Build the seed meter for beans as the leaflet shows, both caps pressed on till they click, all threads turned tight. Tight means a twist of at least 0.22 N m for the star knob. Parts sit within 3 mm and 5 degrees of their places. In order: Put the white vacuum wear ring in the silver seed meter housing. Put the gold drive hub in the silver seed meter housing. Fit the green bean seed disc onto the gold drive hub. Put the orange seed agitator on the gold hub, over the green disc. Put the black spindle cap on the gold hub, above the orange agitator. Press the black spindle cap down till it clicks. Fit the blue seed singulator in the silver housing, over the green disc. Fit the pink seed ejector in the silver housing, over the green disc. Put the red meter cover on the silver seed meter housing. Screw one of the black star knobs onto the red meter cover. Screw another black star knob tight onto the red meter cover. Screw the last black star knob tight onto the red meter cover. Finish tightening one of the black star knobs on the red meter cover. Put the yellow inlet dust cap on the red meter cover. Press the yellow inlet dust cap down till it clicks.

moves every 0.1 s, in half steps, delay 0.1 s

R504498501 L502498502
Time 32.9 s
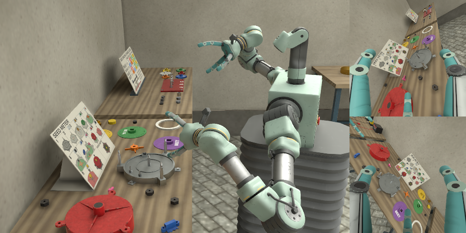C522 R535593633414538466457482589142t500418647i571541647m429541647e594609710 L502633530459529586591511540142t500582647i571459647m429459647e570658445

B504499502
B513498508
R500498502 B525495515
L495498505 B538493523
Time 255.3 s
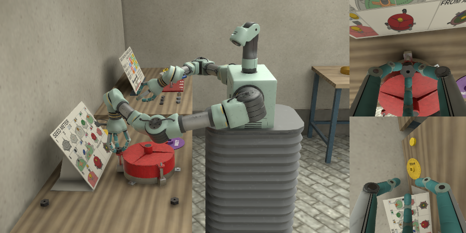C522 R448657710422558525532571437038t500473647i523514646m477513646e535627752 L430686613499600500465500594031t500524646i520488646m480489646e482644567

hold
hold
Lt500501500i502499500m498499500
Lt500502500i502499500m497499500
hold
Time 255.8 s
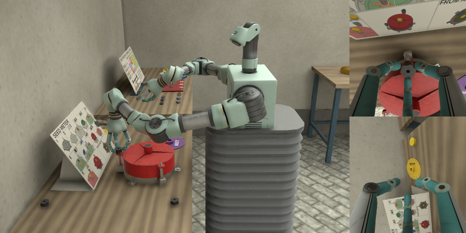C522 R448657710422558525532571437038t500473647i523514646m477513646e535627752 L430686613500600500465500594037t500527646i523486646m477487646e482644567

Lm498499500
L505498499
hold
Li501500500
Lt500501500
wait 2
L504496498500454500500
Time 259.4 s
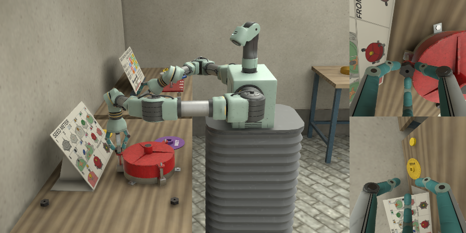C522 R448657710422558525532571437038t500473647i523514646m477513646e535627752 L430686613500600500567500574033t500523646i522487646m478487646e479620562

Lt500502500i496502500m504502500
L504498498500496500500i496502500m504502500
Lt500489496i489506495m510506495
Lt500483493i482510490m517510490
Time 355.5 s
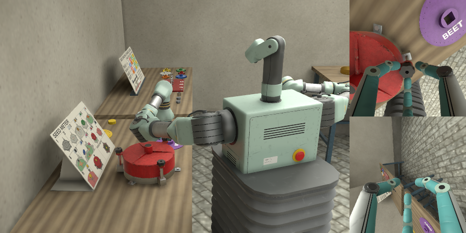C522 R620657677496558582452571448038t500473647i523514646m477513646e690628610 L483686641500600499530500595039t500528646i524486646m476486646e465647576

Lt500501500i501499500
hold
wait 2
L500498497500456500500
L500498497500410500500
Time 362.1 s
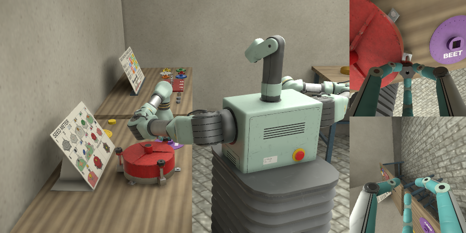C522 R620657677496558582452571448038t500473647i523514646m477513646e690627610 L483687641500600499500501600025t500519645i518489645m482489646e464645575

Lt500501500i501500500m500499500
L500494497500532500500t500502500i502500500m499499500
Lt500503500i502499500m498499500
Lt500504500i503499500m498498500
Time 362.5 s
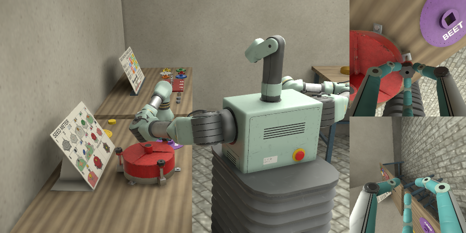C522 R620657677496558582452571448038t500473647i523514646m477513646e690627610 L483687641500600500530500595031t500522646i521488646m479488647e465647576

Lt500505500i504498500m496498499
Lm497498500
Lt500503500
L500498497501492502500t500502501
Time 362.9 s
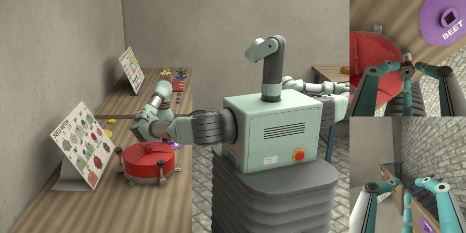C522 R620657677496558582452571448038t500473647i523514646m477513646e690627610 L483687641500600499531500595039t500527646i524486646m476486646e465647576

L500498497501454502500
L500498497501410502500m499500500e496488501
L499496496500374500500
L499496496502356499500i500500501
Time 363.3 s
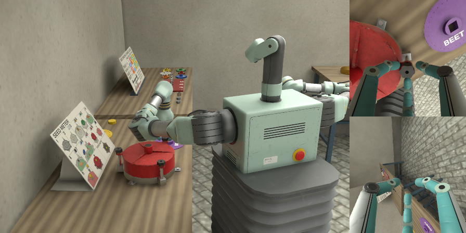C522 R620657677496558582452571448038t500473647i523514646m477513646e690627610 L483687641500600500498500600041t500528647i524486646m476485646e464645576

L499496496502348499500
L500496497500346500500
L500498497500344500500
L499498498500344500500
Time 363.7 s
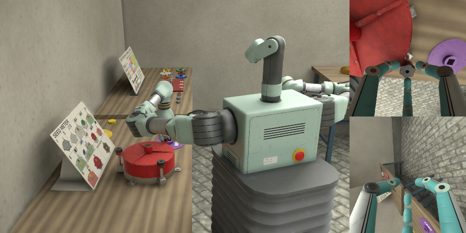C522 R620657677496558582452571448038t500473647i523514646m477513646e690627610 L483687641500600500428500569041t500528647i525486647m475485646e461639575

L499498498500344500500e496472501
L500498497500344500500
L500496497500344500500
L499498496500342500500
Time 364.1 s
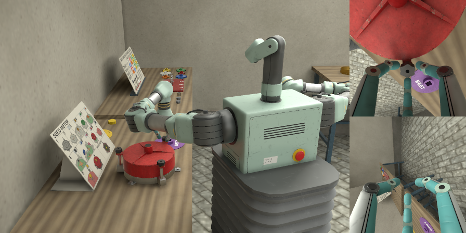C522 R620657677496558582452571448038t500473647i523514646m477513646e690627610 L483687641500600500400500496041t500528647i525486647m475485646e460635575

L497496497500342500500
L497498497500342500500
L499496498500344500500
L500498497500344500500
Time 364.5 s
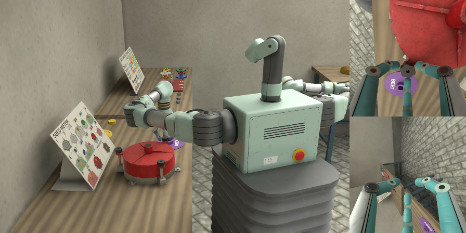C522 R620657677496558582452571448038t500473647i523514646m477513646e690627610 L483687641500600499434500425041t500528647i525486647m475485646e459629575

L500496497500344500500
L500496497501344502500
L500496497501344502500
L500498497500344500500
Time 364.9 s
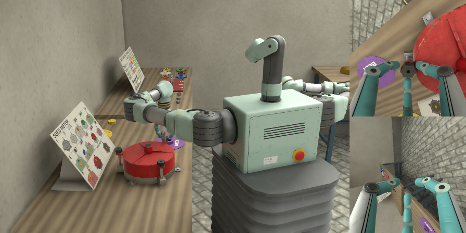C522 R620657677496558582452571448038t500473647i523514646m477513646e690627610 L483687641500600500509500400041t500528647i525486647m475485646e459624575

L500498497502344499500e504476505
L499498496502344499500
L497496497500344500500
L497496497500344500500
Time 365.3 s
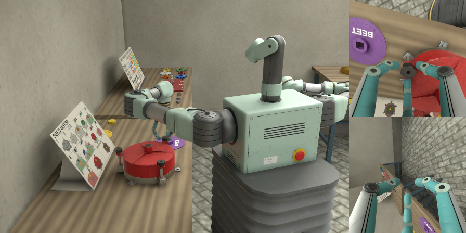C522 R620657677496558582452571448038t500473647i523514646m477513646e690627610 L483687641500600500578500437041t500528647i524486647m475485646e459619575

L500496497500344500500
L500498497500350500500t500495500i496503500m503502500
L500498497500388500500i495503500m504503500
L500498497500430500500t500494500i495503500
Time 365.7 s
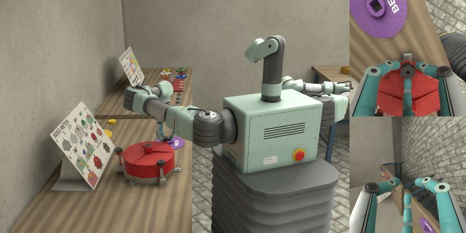C522 R620657677496558582452571448038t500473647i523514646m477513646e690627610 L483687641500600500600500508035t500525647i522488647m477487646e459614575

Lt500495500i495502500m504502500
Lm504502500
Lt500495498i493504497m506503498
Lt500488493i483510490m516510491
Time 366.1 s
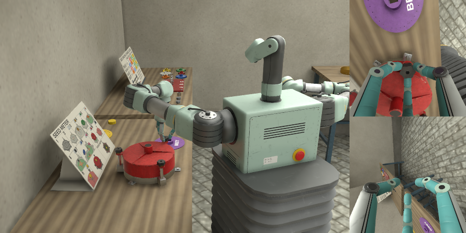C522 R620657677496558582452571448038t500473647i523514646m477513646e690627610 L483687641500600500597500522029t500521647i519489647m480488647e460613576

Lt500483491i477513486m521513487
Lt500486493i480511489m518511490
Lt500482492i477513486m523513487
Lt500480490i474515483m525514485
L500494497m525514484
Lt500481490m525514485
Li475514484m524514485
hold
L500492497
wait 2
L500492497500546500500
L500492497500590500500
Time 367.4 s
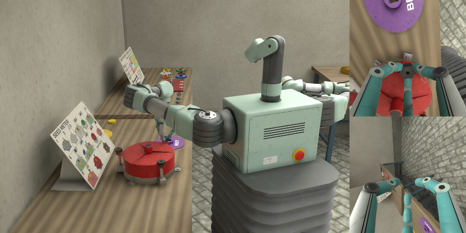C522 R620657677496558582452571448038t500473647i523514646m477513646e690627610 L483687641500600500598500522025t500520646i518490646m481489646e460614576

L500494497500630500500
L500494497502646499500
L499494498502654499500
L499494498502656499500t500482491i476515485m524513486
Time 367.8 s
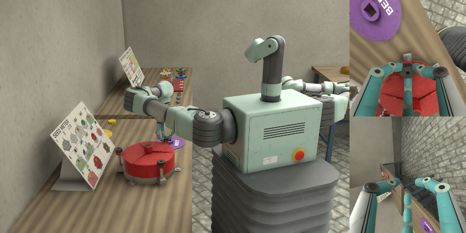C522 R620657677496558582452571448038t500473647i523514646m477513646e690627610 L483687641500600499592500462025t500520646i517490646m480490646e459618575

L499492498500656500500
L499492498500656500500
L499492498501656502500i477514485m524512486
L499492498503656500500
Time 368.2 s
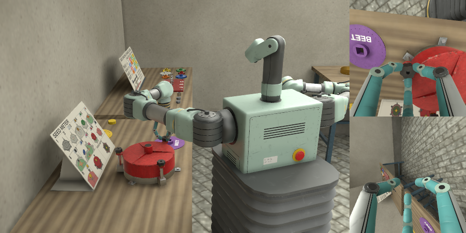C522 R620657677496558582452571448038t500473647i523514646m477513646e690627610 L483687641500600499537499407025t500520646i517491646m481490646e458624575

L499492498502656499500t500482491i477513486m523511487
L499492498500658500500
L500492500500658500500
L500492500501658502500
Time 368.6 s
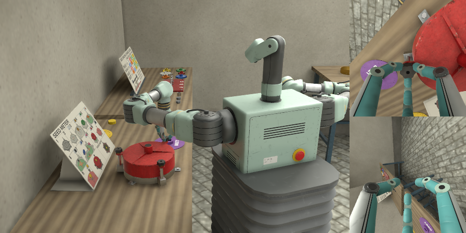C522 R620657677496558582452571448038t500473647i523514646m477513646e690627610 L483687641500600500458500409025t500520646i518491646m481490646e459629574

L500492500502656499500i477512486m521511488
L500492500502656499500t500483491m520511488
L500492500502656499500t500483492i477511487
L500492500500656500500e516540507
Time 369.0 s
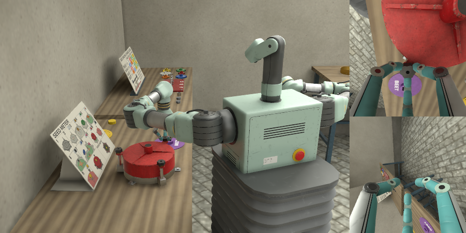C522 R620657677496558582452571448038t500473647i523514646m477513646e690627610 L483687641501600500406500467025t500520646i519491647m482489646e459633574

L501492502501658502500
L503492500501658502500
L503492500502658499500
L503492500502656499500t500485493m519512489
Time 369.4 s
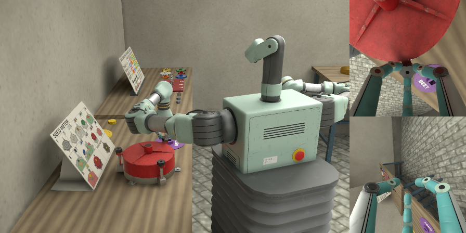C522 R620657677496558582452571448038t500473647i523514646m477513646e690627610 L483687641500600499411500546025t500520646i518490647m482489646e461639575

L503492500502656499500
L503492500502656499500
L503492497500658500500i479512487m519512489
L503492497500650500500t500489495i484509491m515509492e526534512
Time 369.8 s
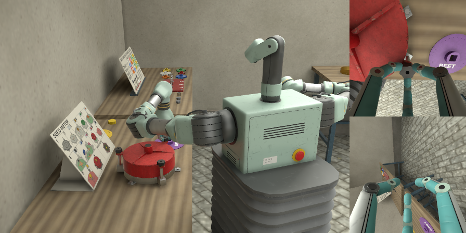C522 R620657677496558582452571448038t500473647i523514646m477513646e690627610 L483687641500600500471500596026t500520646i518490647m481489646e463644575

L503492497500614500500t500496499i494503498m505503498
Lt500501500i501500500m500499500
L503492497502532499500t500502500i502499500m499499500
Lt500503499i503499499m498498499
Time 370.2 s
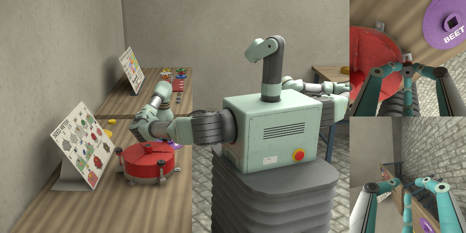C522 R620657677496558582452571448038t500473647i523514646m477513646e690627610 L483687641500600500527500596029t500521646i519488647m479488647e465647576

Lt500504499i503499499m497498499
Lt500505500i505498499m496497500
Lt500504501i504498500m497499501
Lt500503501
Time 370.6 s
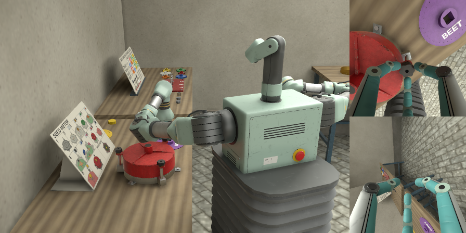C522 R620657677496558582452571448038t500473647i523514646m477513646e690627610 L483686641501600500531500595038t500526646i524487646m476486646e465647576

Li501499500
hold
L499498496
L499500496
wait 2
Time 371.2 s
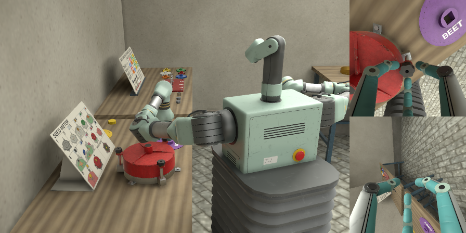C522 R620657677496558582452571448038t500473647i523514646m477513646e690627610 L483687641501600500530500595041t500528647i525485646m475486647e465648576

hold
hold
L497496497500456500500
L497496497500410500500
L497496497500370500500
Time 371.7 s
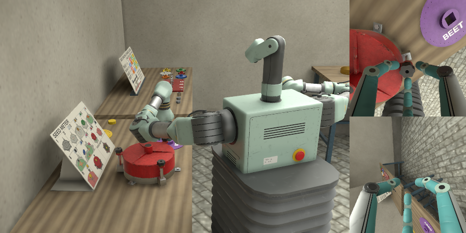C522 R620657677496558582452571448038t500473647i523514646m477513646e690627610 L483687641501600500516500599041t500528647i525485646m475486647e464646575

L500498497500352500500
L500498497500346500500
L500498497500344500500e493470504
L499496496500344500500
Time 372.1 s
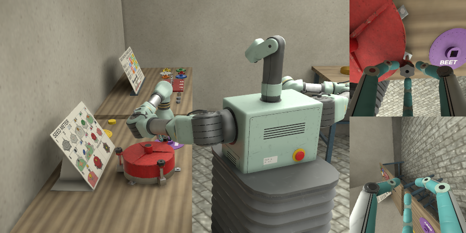C522 R620657677496558582452571448038t500473647i523514646m477513646e690627610 L483687641500600500443500582041t500528647i525485646m475486647e462641575

L497496497500344500500
L500496497500344500500
L500496497500344500500
L500498497500344500500
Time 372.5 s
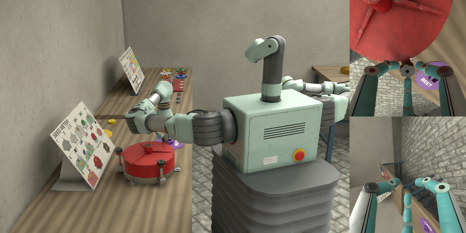C522 R620657677496558582452571448038t500473647i523514646m477513646e690627610 L483687641500600500401500516041t500528647i525485646m475486647e460636575

L500498497500344500500
L499498498500344500500
L497498497500344500500
L497496497500344500500e500472503
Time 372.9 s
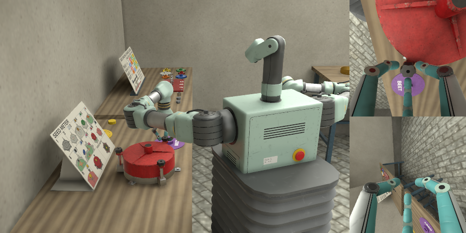C522 R620657677496558582452571448038t500473647i523514646m477513646e690627610 L483687641500600500420500440041t500528647i525485646m475486647e459631575

L500496497500344500500
L500496497500344500500
L500496497500344500500
L500498497500344500500
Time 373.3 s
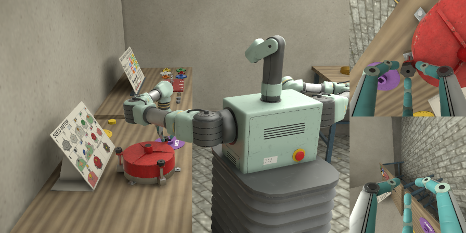C522 R620657677496558582452571448038t500473647i523514646m477513646e690627610 L483687641500600499488499401041t500528647i525485646m475486647e458626575

L500496497502344499500
L500498497502344499500
L500496497500344500500
L497498497500344500500
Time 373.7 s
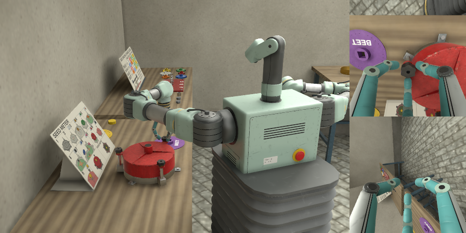C522 R620657677496558582452571448038t500473647i523514646m477513646e690627610 L483687641500600500563500423041t500528647i525485646m475486647e458621575

L499498498500344500500
L500498497500342500500
L500496497500350500500t500496500i497502500m504502500
L499496496500388500500t500488500i490506500m511506500
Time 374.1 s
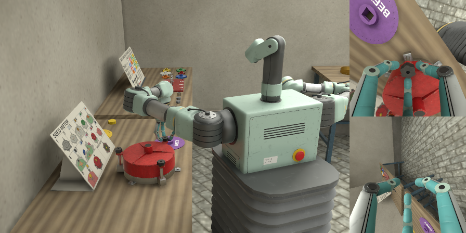C522 R620657677496558582452571448038t500473647i523514646m477513646e690627610 L483687641500600500600500492040t500527647i525486646m476486647e459615575

L499496496500432500500t500488500i490506500m511506500
Lt500493500i490506500m505502500
Lt500490494i488507493m514509491
Lt500482489i477512484m524516483
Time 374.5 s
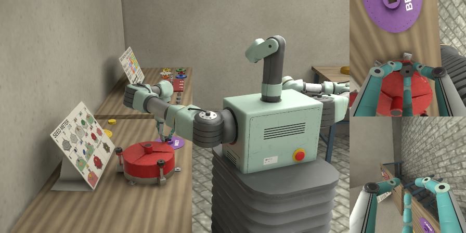C522 R620657677496558582452571448038t500473647i523514646m477513646e690627610 L483686641500600500598500521028t500521648i520490648m481488648e460613575

Lt500477486i472514480m528519479
L499496498t500478488i473514482m527518481
Li474513483
L499496498501506502500
L499496498501544502500
L499496498501588502500
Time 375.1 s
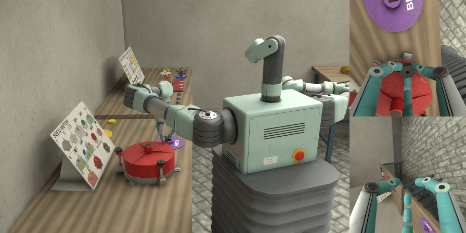C522 R620657677496558582452571448038t500473647i523514646m477513646e690627610 L483687641500600500598500521026t500520646i518490646m482489646e460613576

L499496498500626500500t500476486i471515480m530519478
L499496498502646499500t500473484i468517476m533521474
L499494498502654499500t500470481i465519472m536522470
L499494498502656499500
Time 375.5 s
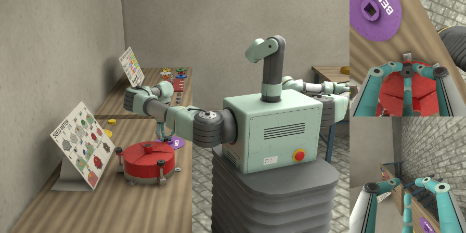C522 R620657677496558582452571448038t500473647i523514646m477513646e690627610 L483687641500600500592500462025t500520646i518490646m482489646e459618575

L499494498500656500500i465519473
L499494498500656500500
L499494498500658500500
L499494498502658499500
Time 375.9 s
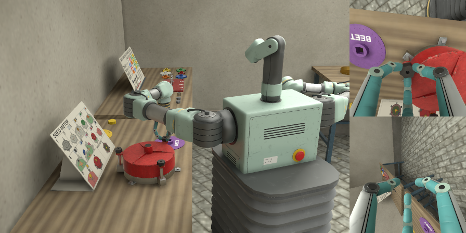C522 R620657677496558582452571448038t500473647i523514646m477513646e690627610 L483687641500600499537499407025t500520646i518490646m482489646e458623575

L500494500502658499500
L500494500502656499500
L500494500502656499500
L500494500500658500500i465518473m535523471e511544504
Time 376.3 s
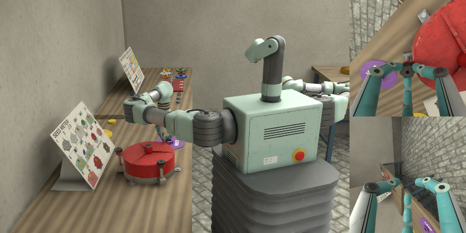C522 R620657677496558582452571448038t500473647i523514646m477513646e690627610 L483687641500600500459500409025t500520646i518490646m482489646e458628574

L500494500500658500500
L500494500500658500500
L502494499502658499500
L502494499502658499500
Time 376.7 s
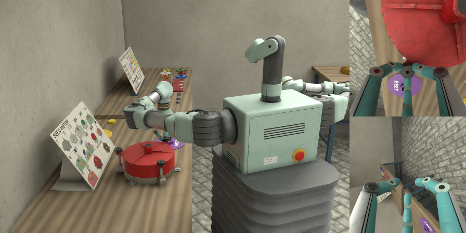C522 R620657677496558582452571448038t500473647i523514646m477513646e690627610 L483687641500600499406500467025t500520646i518490646m482489646e459634574

L502494499502658499500
L502494499500656500500
L502492499500656500500t500471482m534524471
L502492499500656500500t500473484i467517476m532523474
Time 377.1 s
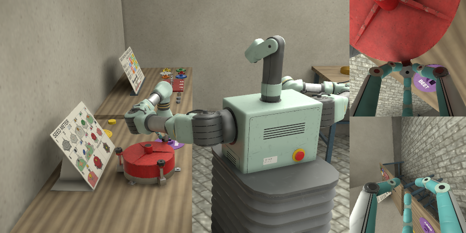C522 R620657677496558582452571448038t500473647i523514646m477513646e690627610 L483687641500600500411500545025t500519645i518489646m482489646e461639575

L502492499500658500500t500476486i470516479m530521477
L502494499500658500500t500475485m531521476e523538509
L503494497500658500500t500472483i468520475m535522472
L503494497500650500500t500471482i467521473m538522470
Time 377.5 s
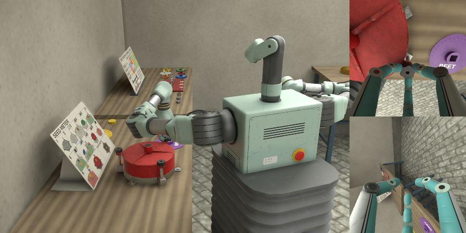C522 R620657677496558582452571448038t500473647i523514646m477513646e690627610 L482687641500600500471500596026t500519646i516487645m480491646e463644575

L503492497500612500500
L503492497500568500500i469522474m539520470
hold
hold
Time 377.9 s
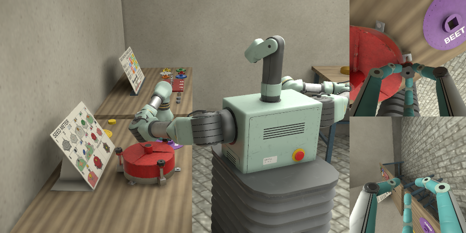C522 R620657678496558582452571448038t500473647i523514646m477513646e690627610 L482687641500600499526500596025t500519646i516487645m479492646e465647576

hold
Li470523474m539519470
Lt500477487i475518482m532515479
Lt500492496i491507495m512506495
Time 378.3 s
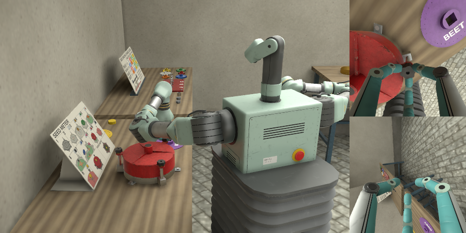C522 R620657677496558582452571448038t500473647i523514646m477513646e690627610 L482687641500600499529500596026t500520646i516487645m479491646e465647576

Lt500501500i500499500m499500500
Lt500502500i501499500m498499500
Lt500503500i502499500m498499500
L502496496500502500500t500503500i503499500m497498500
Lt500505500i505499500m497497500
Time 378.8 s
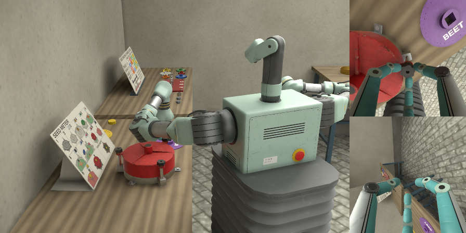C522 R620657677496558582452571448038t500473647i523514646m477513646e690627610 L483687641500600500529500596033t500523646i519485646m477490647e465647576

Li506500500m499497500
Lm500497500
Li502501500
L500498497500492500500
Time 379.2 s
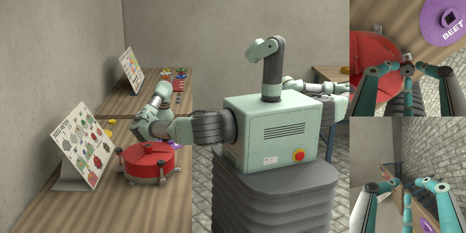C522 R620657677496558582452571448038t500473647i523514646m477513646e690627610 L483687641500600500530500595041t500528646i525485646m475487647e465647576

L500498497500460500500t500501501
L500498497500420500500
L497496497501386502500e492478499
L497496497501370502500
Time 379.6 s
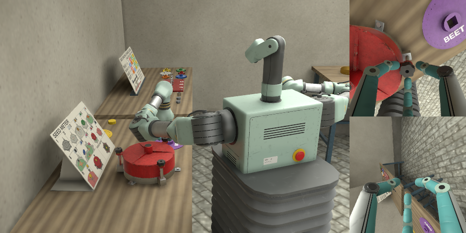C522 R620657677496558582452571448038t500473647i523514646m477513646e690627610 L483687641500600499509501600041t500529647i525486646m475486647e464645576

L499496496500364500500
L500496497502362499500
L500498497502360499500
L499498498500360500500
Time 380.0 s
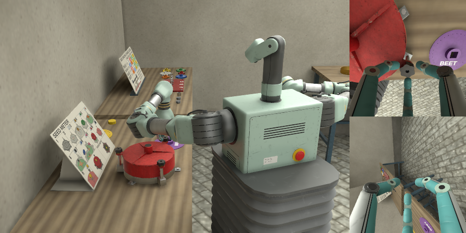C522 R620657677496558582452571448038t500473647i523514646m477513646e690627610 L483687641500600500443500582041t500529647i525486646m475486647e461640575

L500498497500360500500
L500496497500360500500e497476503
L500496497500360500500
L499496496500366500500
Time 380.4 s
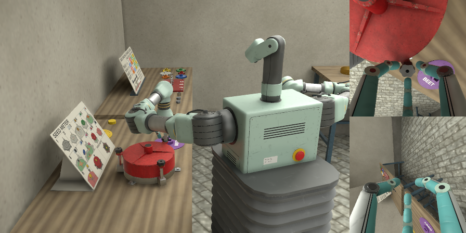C522 R620657677496558582452571448038t500473647i523514646m477513646e690627610 L483687641500600500403500524041t500529647i525486646m475486647e460636575

L499498496500400500500
L497498497500438500500
hold
Lt500495500i497502501m504502500
